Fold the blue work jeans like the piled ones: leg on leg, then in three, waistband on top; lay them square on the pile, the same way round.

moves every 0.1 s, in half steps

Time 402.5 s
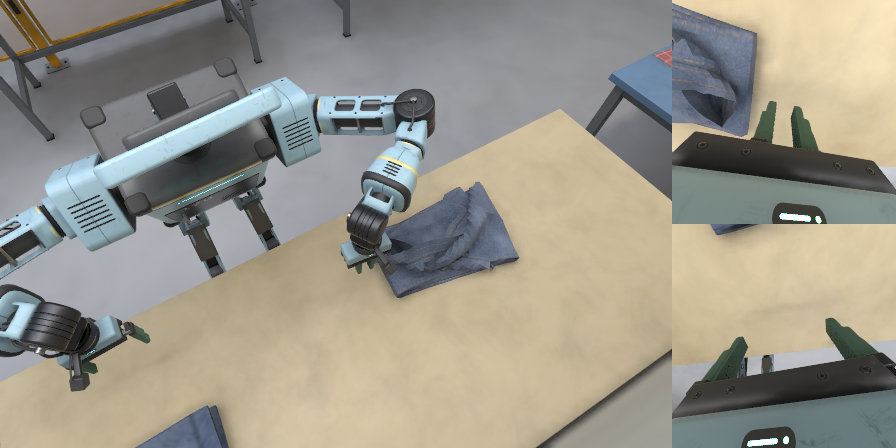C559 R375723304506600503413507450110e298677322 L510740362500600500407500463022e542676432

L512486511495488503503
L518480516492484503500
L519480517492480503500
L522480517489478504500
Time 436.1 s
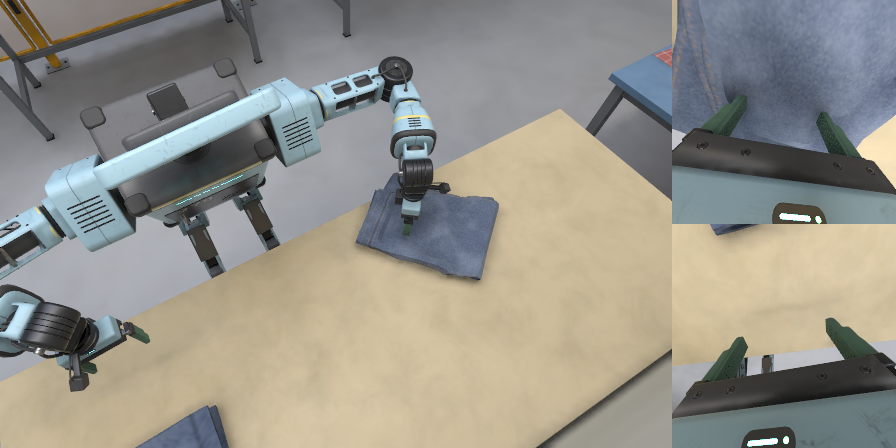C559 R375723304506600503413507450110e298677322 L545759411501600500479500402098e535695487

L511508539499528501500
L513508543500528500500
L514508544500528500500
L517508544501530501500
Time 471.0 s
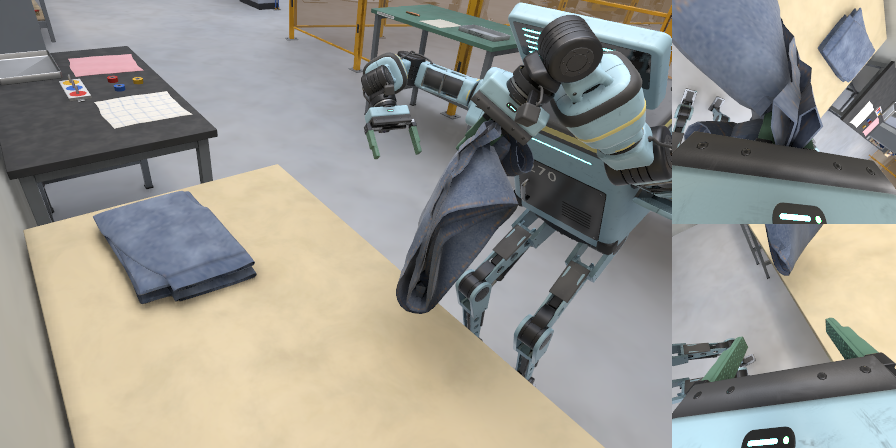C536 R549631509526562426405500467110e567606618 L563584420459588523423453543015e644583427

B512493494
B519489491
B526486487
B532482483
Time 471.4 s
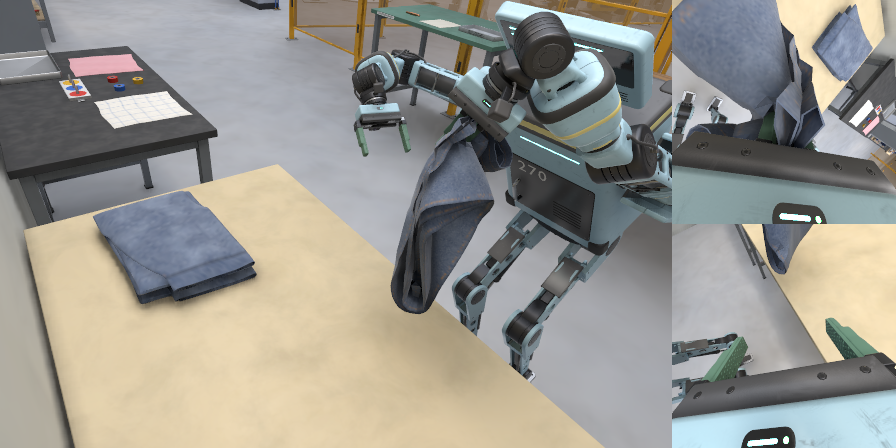C536 R542631511524562425405500469110e561606620 L555584422459588524424453544015e632583427

B538479480
B543475478
B548473476
B552470474
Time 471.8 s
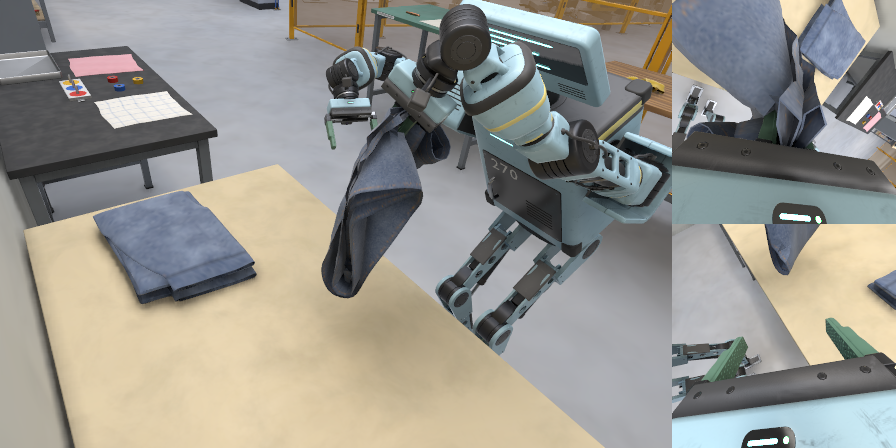C536 R518631519519562424403500476110e546606626 L525584429461588526427453550015e605583429

B555468471
B558466470
B560465469
B561464468
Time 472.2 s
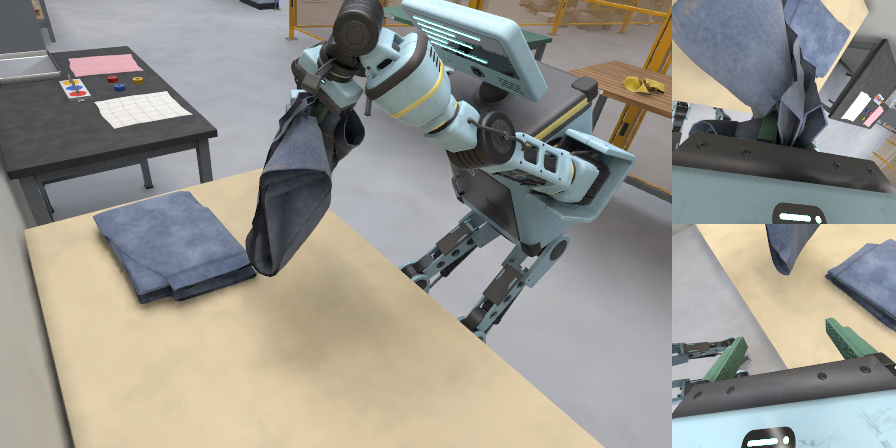C536 R489631531512562422401500485110e527606636 L487584442463588530432453556015e568583434

B562464468
B562464468
B561465468
L501496501 B559466469
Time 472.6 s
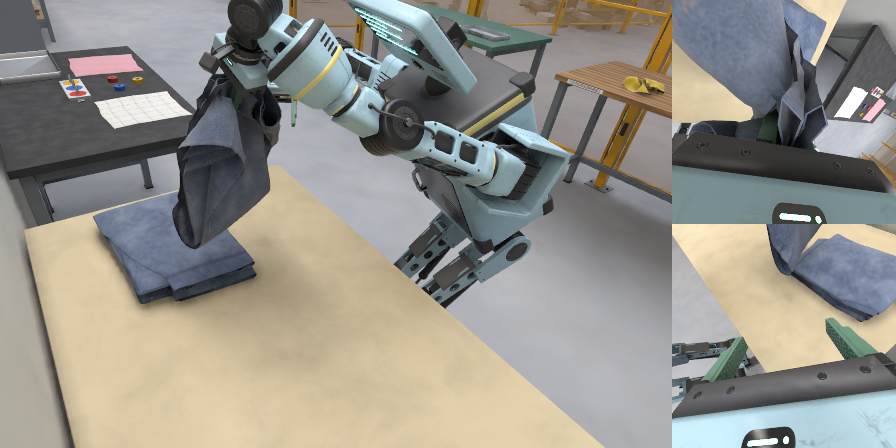C536 R463631545505562421400500494110e507606648 L453584456466588533437453562015e528583443

B557467471
R503498500 B553469473
B550471474
B546474476
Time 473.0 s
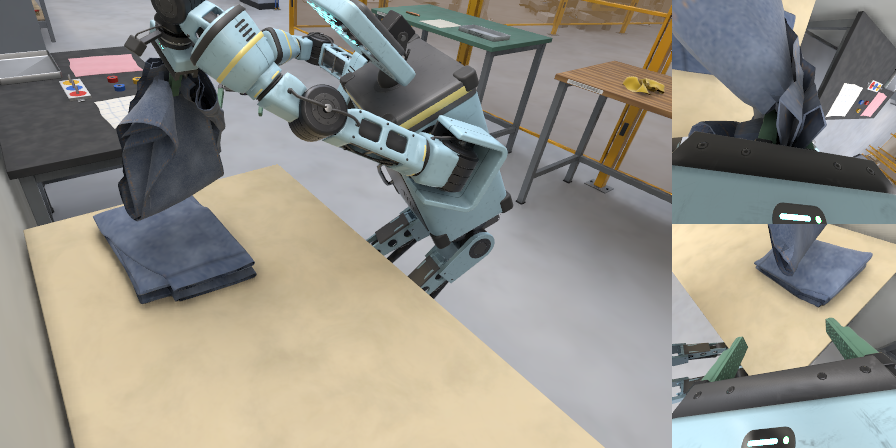C536 R434631564498562421400500503110e491606660 L416585477470588536443453567015e494583454

B541477479
B535480482
B529483485
B523487488
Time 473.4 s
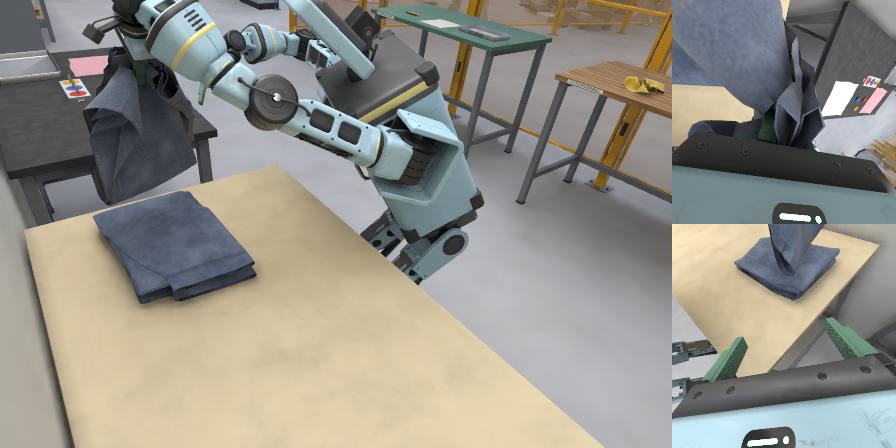C536 R419631577493562422400500509110e480606669 L396585490472588537447453570015e472583464

B517491491
B510495495
hold
hold
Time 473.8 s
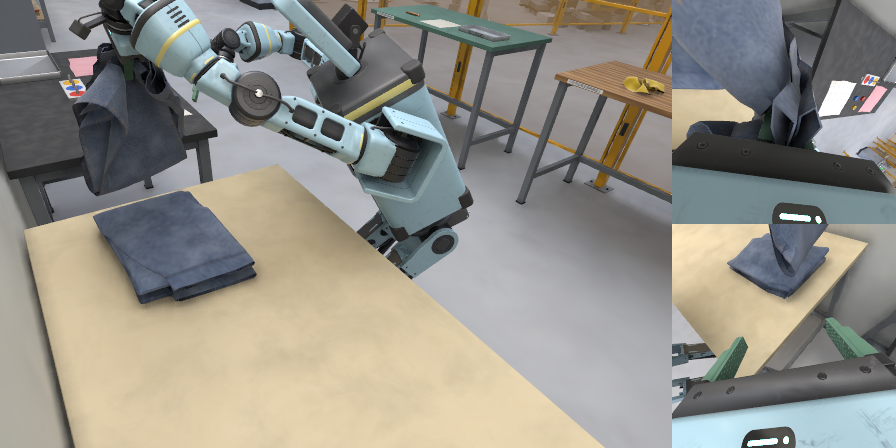C536 R414631581492562422401500510110e477606672 L389585495472588538448453571015e466583467

hold
hold
hold
hold
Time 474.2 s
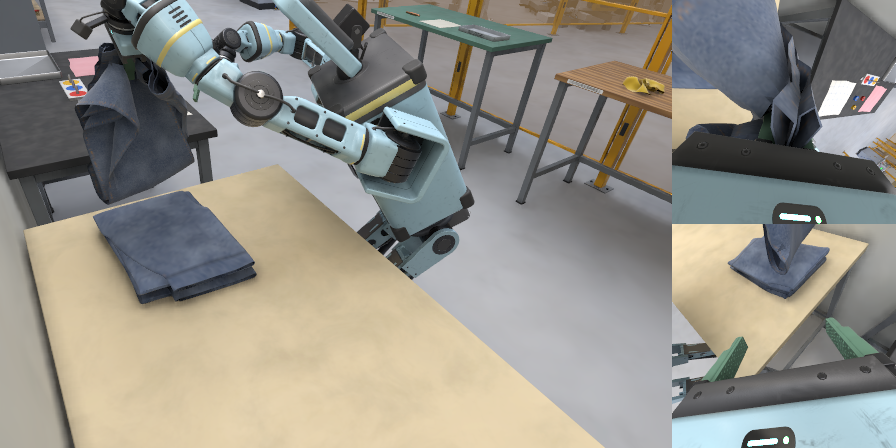C536 R414631580492562422401500510110e477606672 L390585494472588538448453571015e466583466

hold
hold
hold
hold
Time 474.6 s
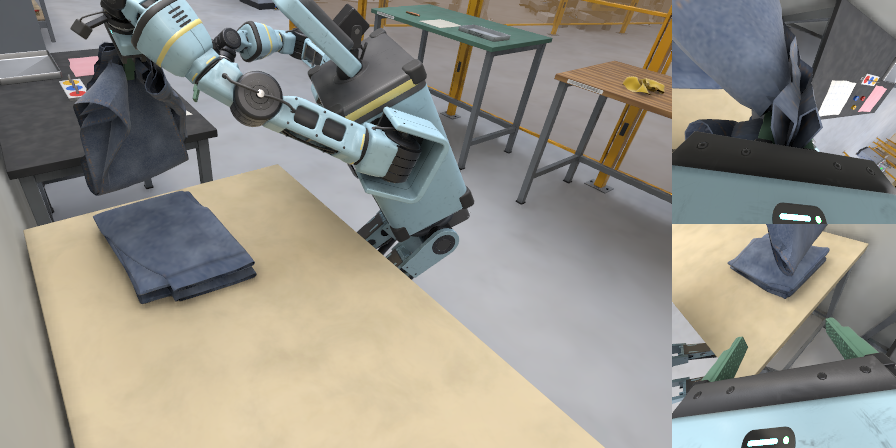C536 R414631580492562422401500510110e477606672 L390584494472588538448453571015e466583466

hold
hold
hold
hold
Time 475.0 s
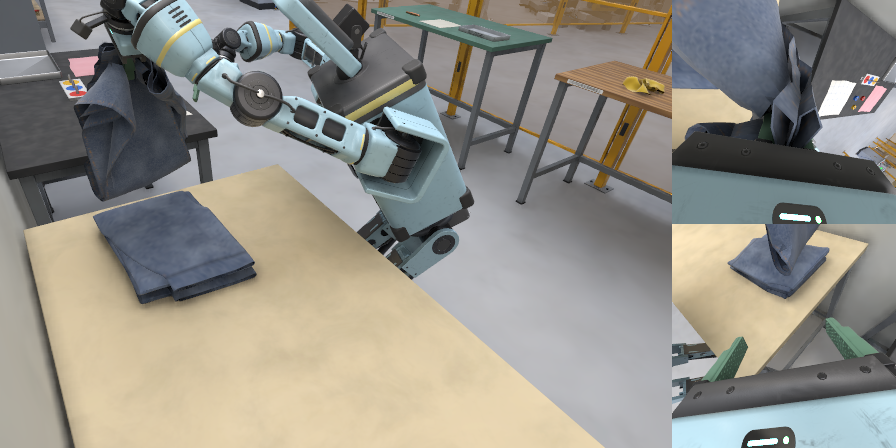C536 R414631580492562422401500510110e477606672 L390584494472588538448453571015e466583466

hold
hold
hold
hold
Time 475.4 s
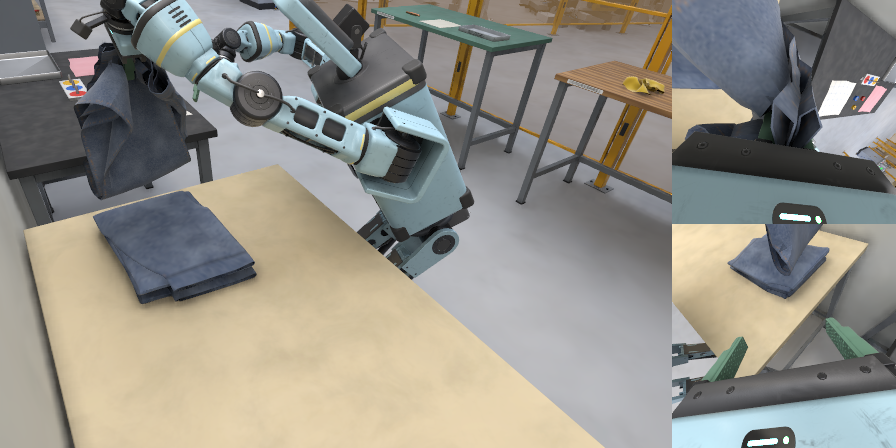C536 R414631580492562422401500510110e477606672 L390584494472588538448453571015e466583466

hold
hold
hold
hold
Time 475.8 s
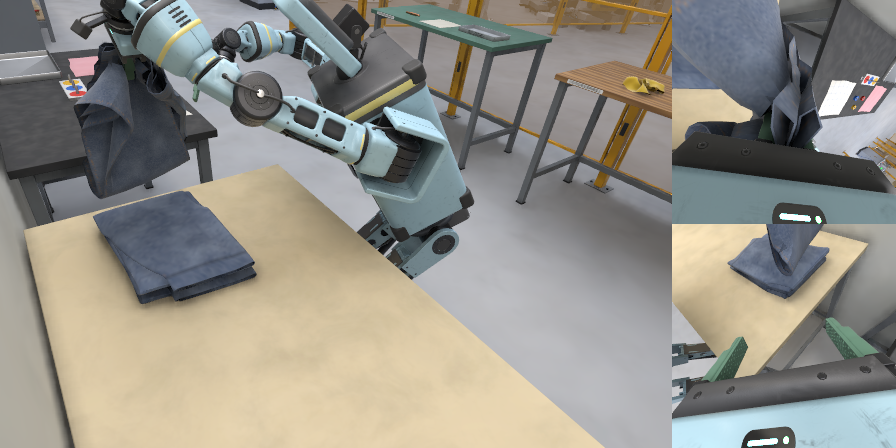C536 R414631580492562422401500510110e477606672 L390584494472588538448453571015e466583466

hold
hold
hold
hold
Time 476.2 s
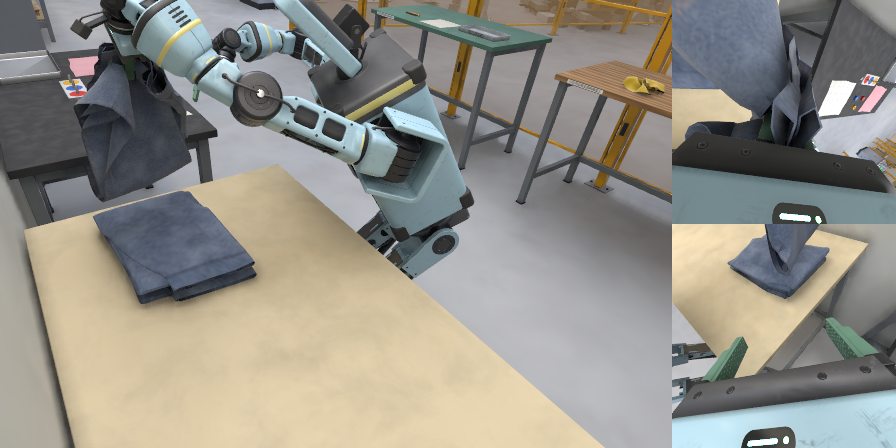C536 R414631580492562422401500510110e477606672 L390584494472588538448453571015e466583466

hold
hold
hold
hold
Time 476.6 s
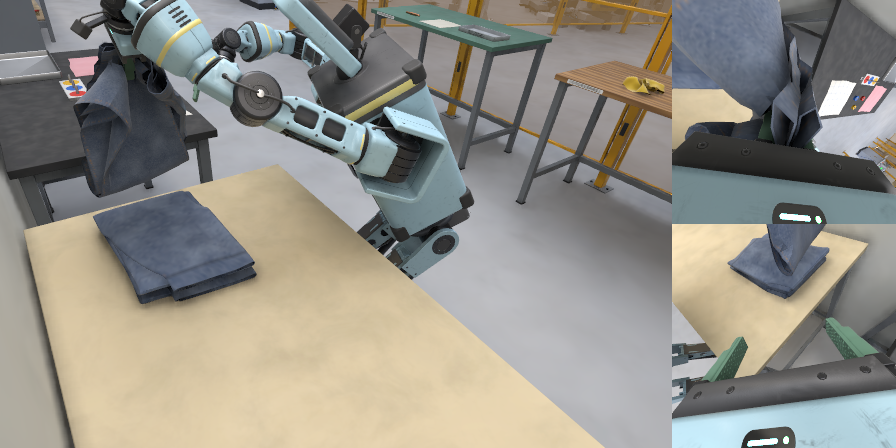C536 R414631580492562422401500510110e477606672 L390584494472588538448453571015e466583466

hold
hold
hold
hold
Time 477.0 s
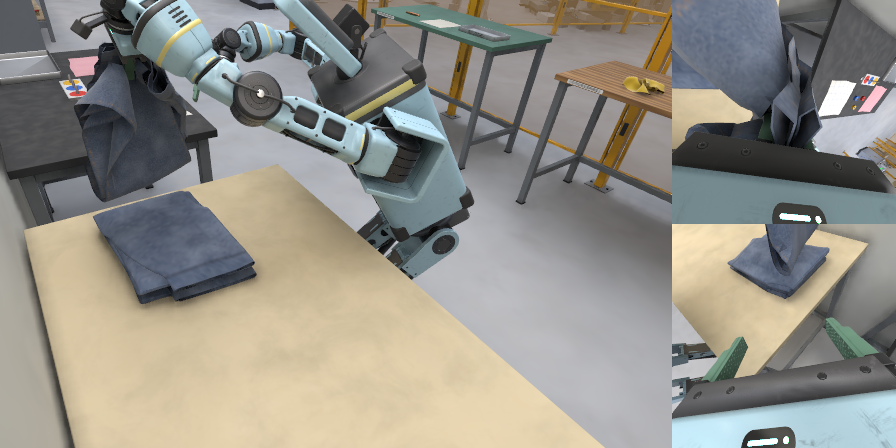C536 R414631580492562422401500510110e477606672 L390584494472588538448453571015e466583466

hold
hold
hold
hold
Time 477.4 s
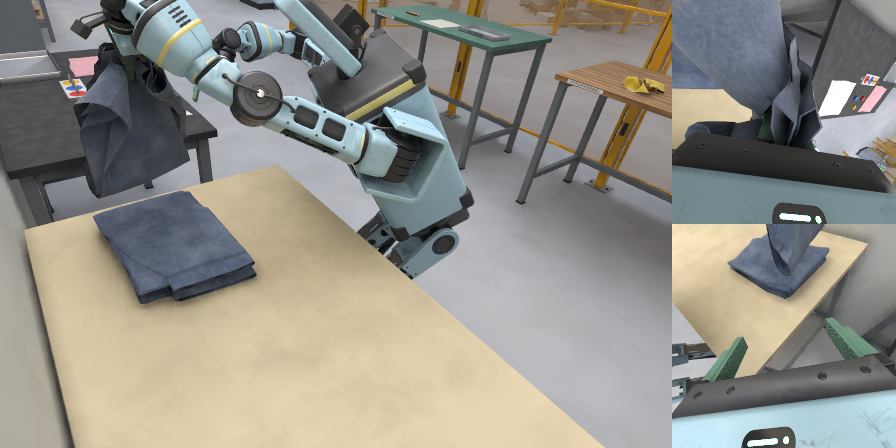C536 R414631580492562422401500510110e477606672 L390584494472588538448453571015e466583466

hold
hold
hold
hold
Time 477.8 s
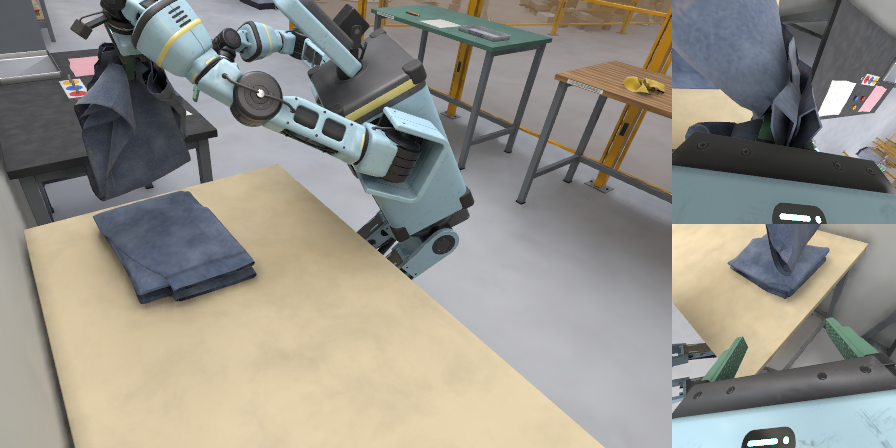C536 R414631580492562422401500510110e477606672 L390584494472588538448453571015e466583466

hold
hold
hold
hold
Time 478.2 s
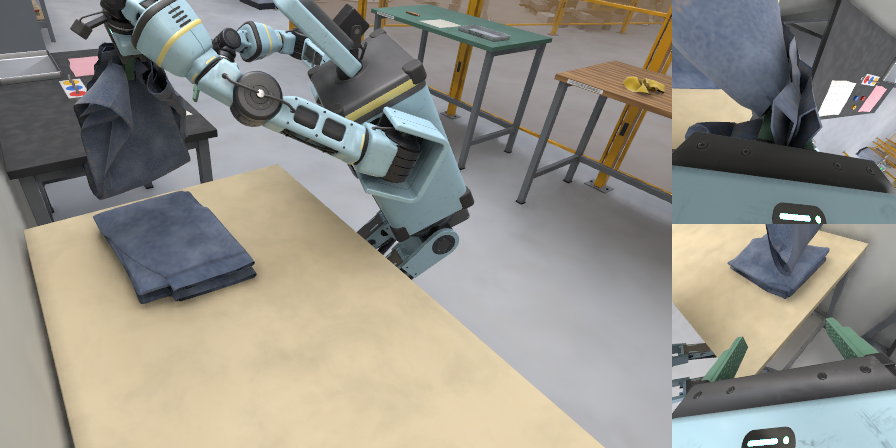C536 R414631580492562422401500510110e477606672 L390584494472588538448453571015e466583466

hold
hold
hold
hold
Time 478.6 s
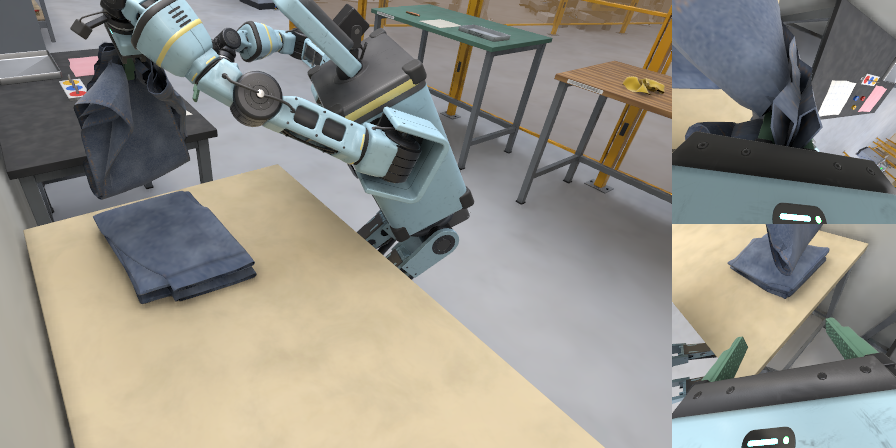C536 R414631580492562422401500510110e477606672 L390584494472588538448453571015e466583466

hold
hold
hold
L500504500501502501500
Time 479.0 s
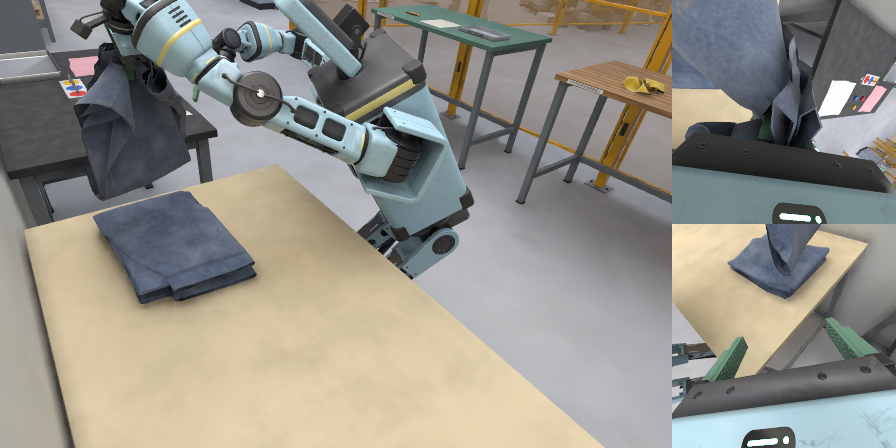C536 R414631580492562422401500510110e477606672 L390584494472588538448453571015e466583466

L501512501503500503500
L500520500504500504500
L499524501507502505500
L500526503507502505500
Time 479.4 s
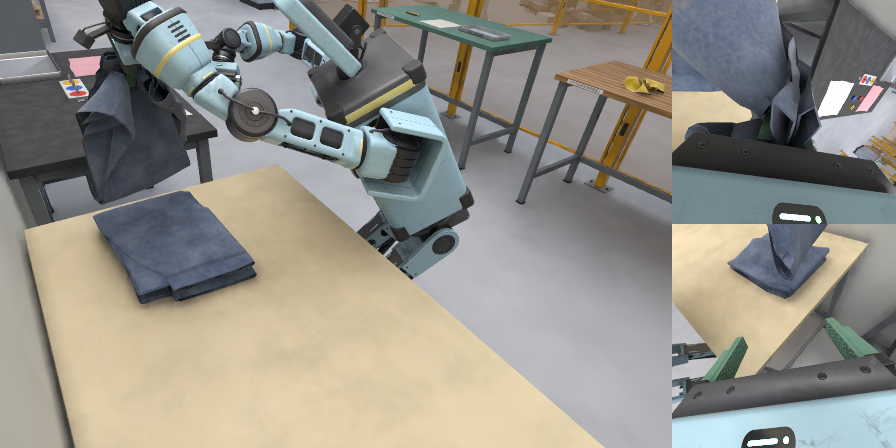C536 R414631580492562422401500510110e477606672 L390589495470586540449450570015e464591462

L500528503506500503500e496538471
L500528503506500503500e499532469
L500526503507502505500e497536476
L500520500505502506500
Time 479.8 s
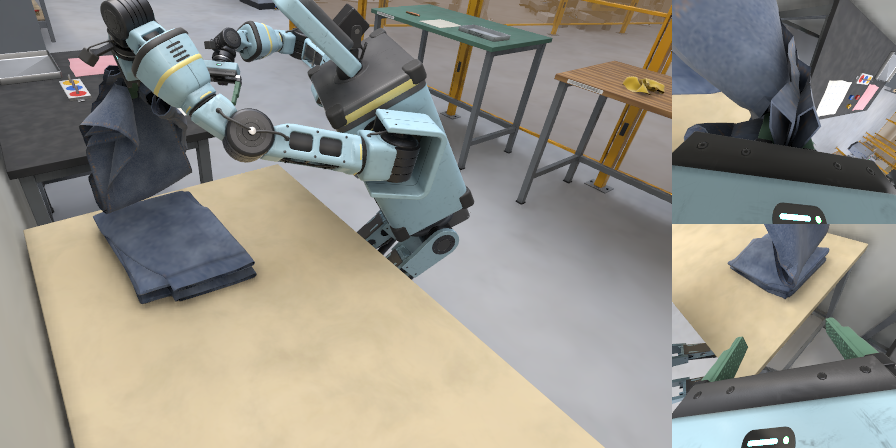C536 R414631580492562422401500510110e477606672 L389596495468584544450446568015e463600456

L499516501
L501506501503500503500
hold
L501496499
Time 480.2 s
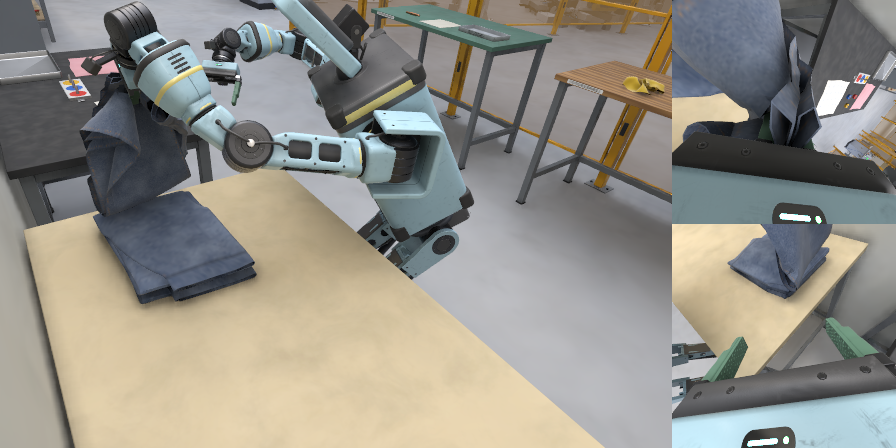C536 R414631580492562422401500510110e477607672 L389599496467583545451444567015e463604454

hold
hold
hold
hold
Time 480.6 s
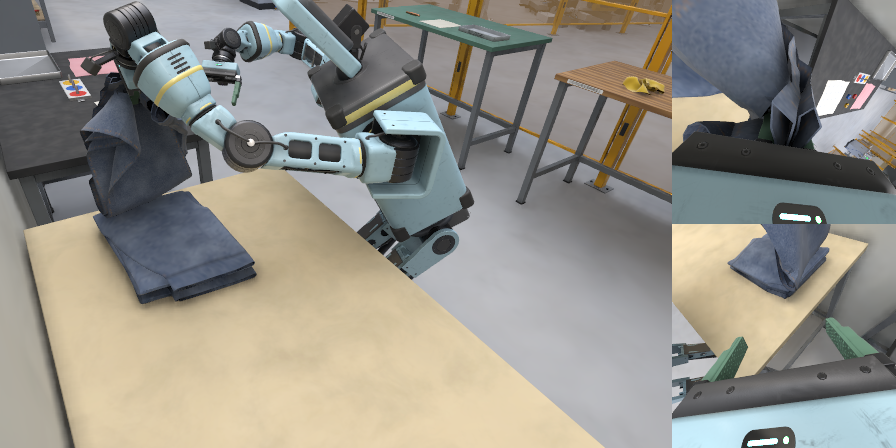C536 R414631580492562422401500510110e477607672 L389599495467583545451444567015e463604454

hold
hold
hold
hold
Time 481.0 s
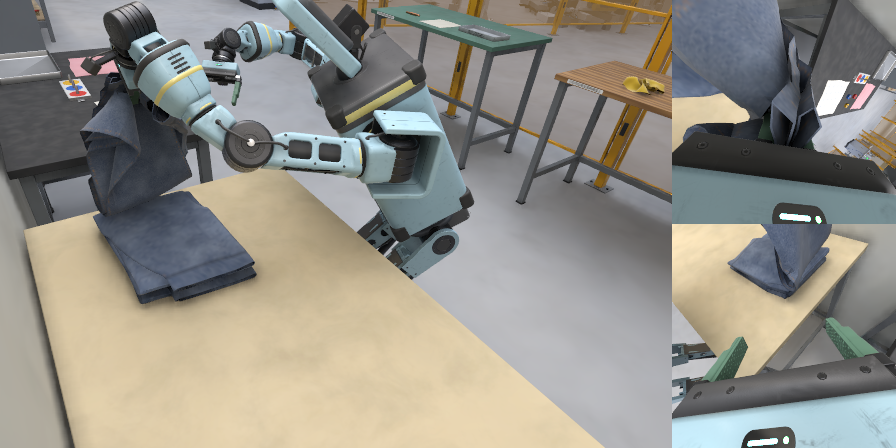C536 R414631580492562422401500510110e477607672 L389599495467583545451444567015e463604454

hold
hold
hold
L503502497
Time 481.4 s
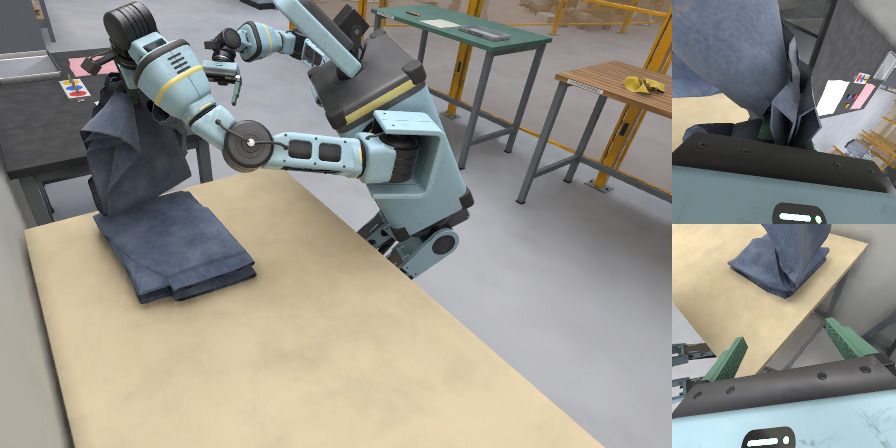C536 R414631580492562422401500510110e477607672 L389599495467583545451444567015e463604454

L506508495
L508514490503500503500
L508514490504502504500
L509518486
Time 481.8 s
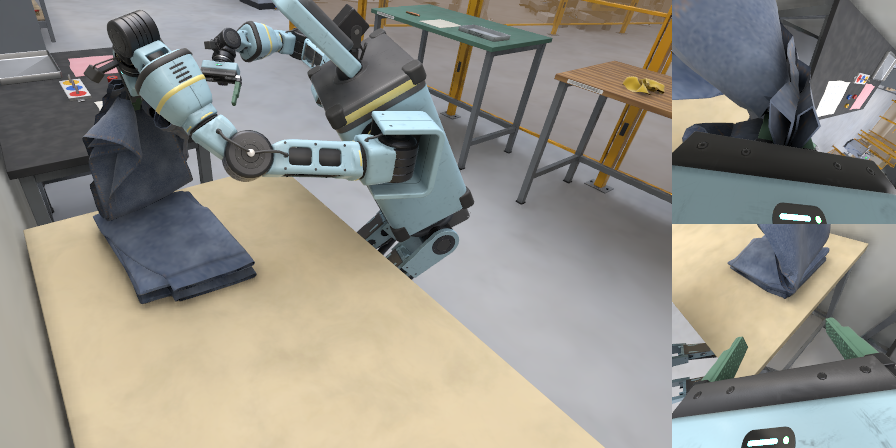C536 R414631580492562422401500510110e477607672 L390602494466582546451443566015e463608451

L512518486503502503500
L512522484506500503500e513526461
L514522482506500503500
L517524477506500503500
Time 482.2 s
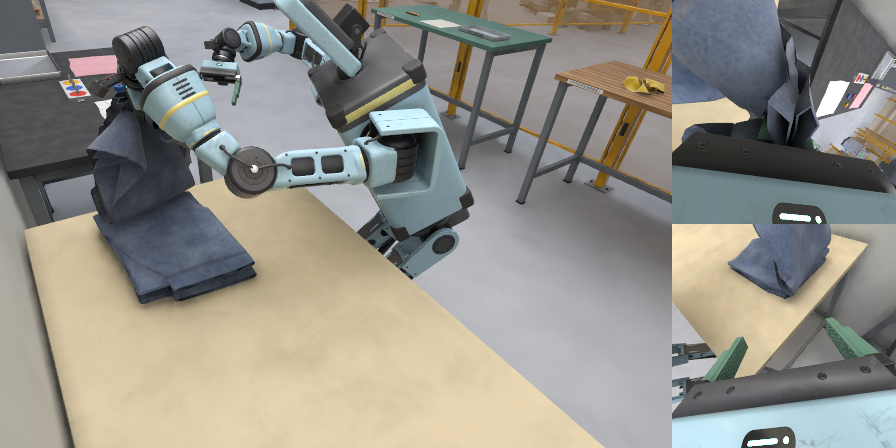C536 R414631580492562422401500510110e477606672 L393607491465580548452440565015e465614444

L520526474507502505500
L521528473505502506500
L521528473504500504500
L520526471506500503500
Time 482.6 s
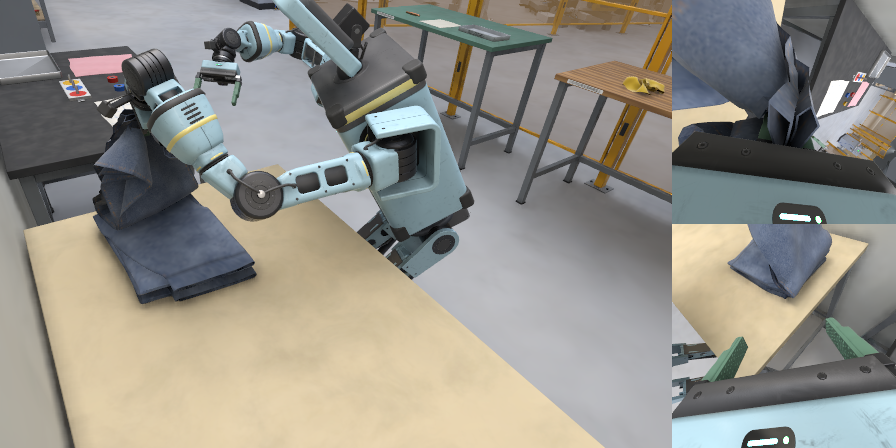C536 R414631580492562422401500510110e477606672 L397614485462578551454437563015e469623436

L520528471507502505500
L521528473505502506500
L521528473504500504500
L520526474506500503500
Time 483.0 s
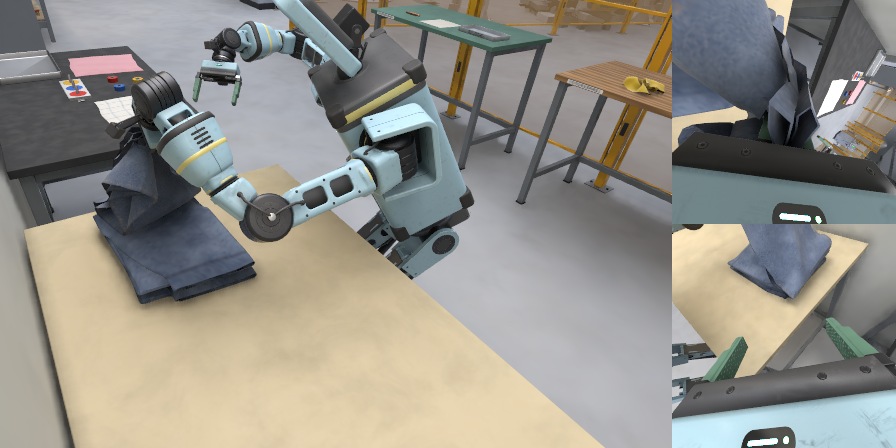C536 R414631580492562422401500510110e477606672 L401620479461575553456434560015e475632430

L518526475507500505500
L517524477
L517524477504502504500
L515522478504502504500
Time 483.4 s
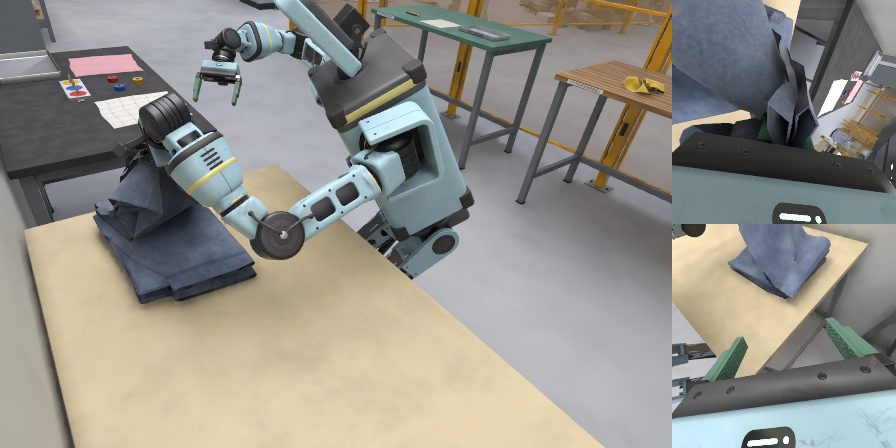C536 R414631580492562422401500510110e477606672 L405626474459572556458431558015e481638424

L514520479506500503500
L512516484
L511514485503500503500
L506508492
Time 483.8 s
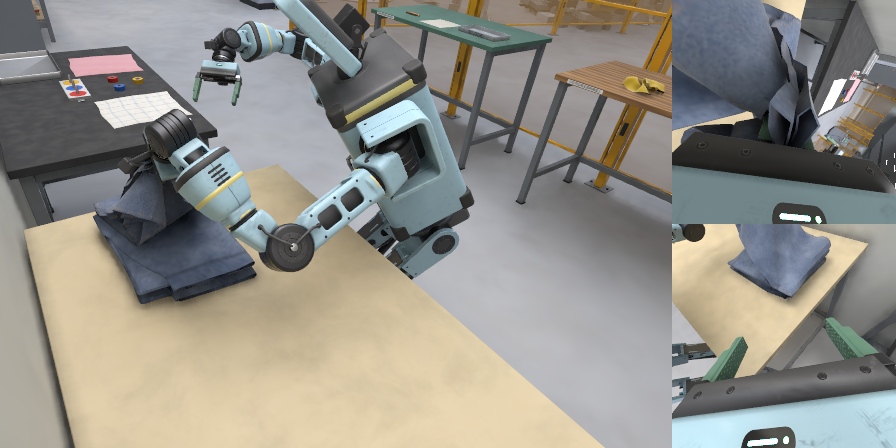C536 R414631580492562422401500510110e477606672 L408630470458570558458429557015e486643421

hold
hold
hold
hold
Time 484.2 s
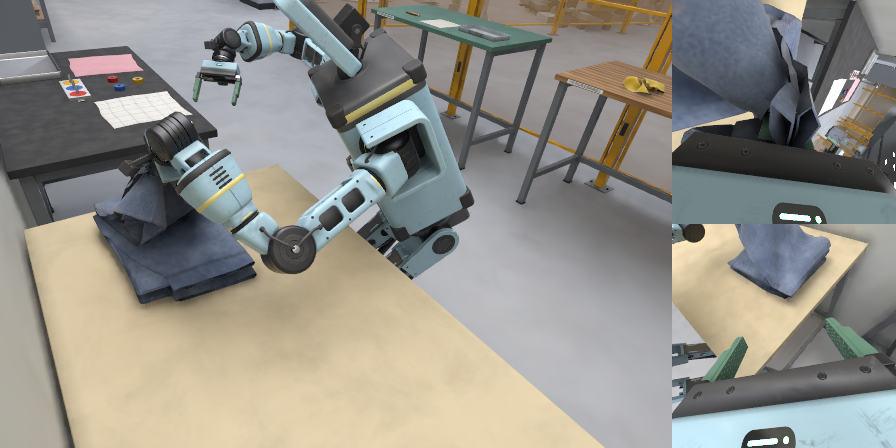C536 R414631580492562422401500510110e477606672 L408631470458570558459429556015e486643421

hold
hold
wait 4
L504498496499500501500
L506500492497500500500
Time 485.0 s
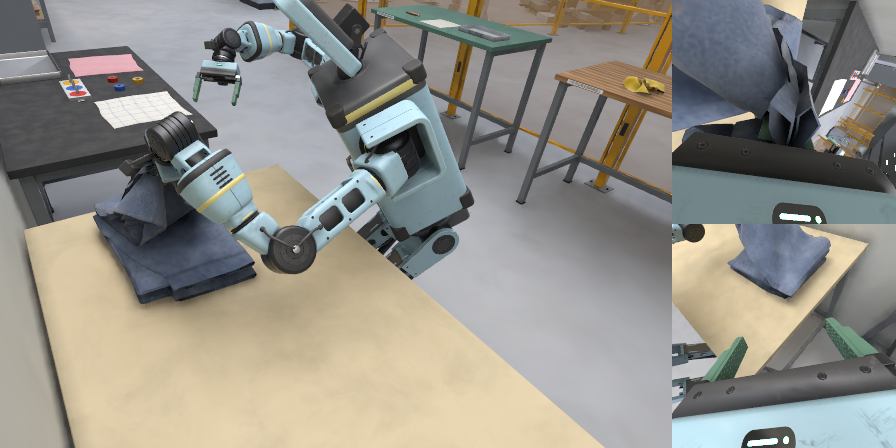C536 R414631580492562422401500510110e477606672 L408631470458570557459429557015e486643421

L506500489496500498500
L508500488494500497500
L509502486493500495500
L509502486493500495500
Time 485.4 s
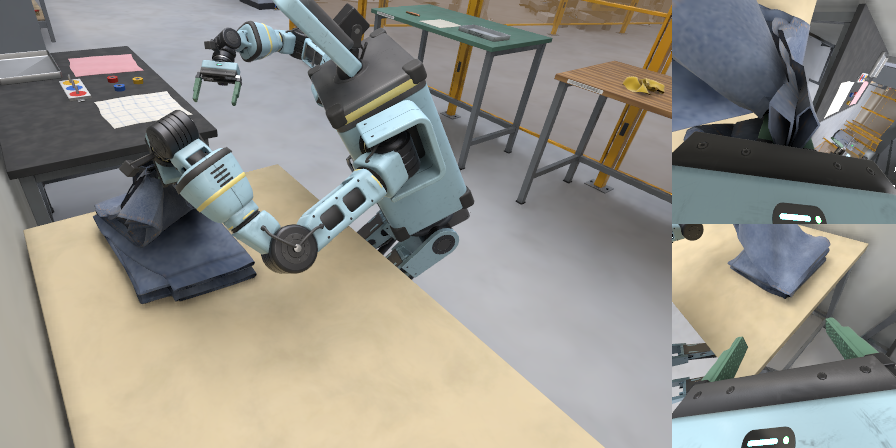C536 R414631580492562422401500510110e477606672 L410632467460574554456433560015e487642420

L509500486493500495500
L509500486492500494500
L509502486490500495500
L509502486492500497500
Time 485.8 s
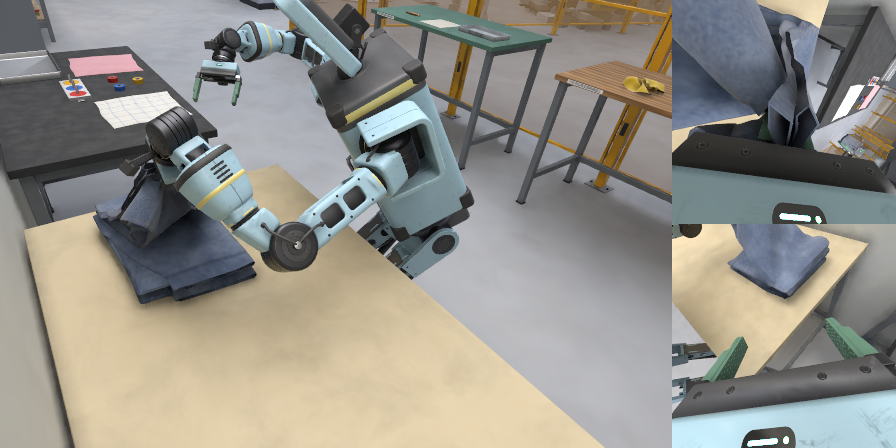C536 R414631580492562422401500510110e477606672 L412633464464579549453439564015e487639419

L508500488494500497500
L505498490494500497500
L503498494
hold
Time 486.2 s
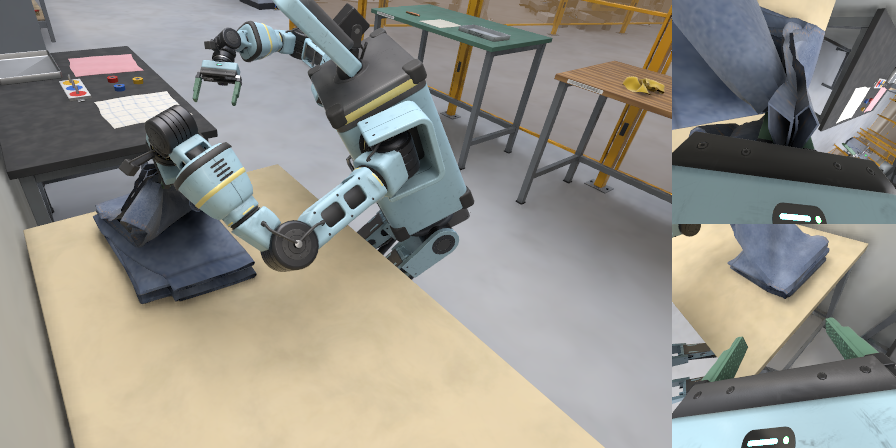C536 R414631580492562422401500510110e477606672 L413633462465581547452441565015e487638418

hold
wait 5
L503504497497500500500
L504512496496500498500
L503518494494500497500
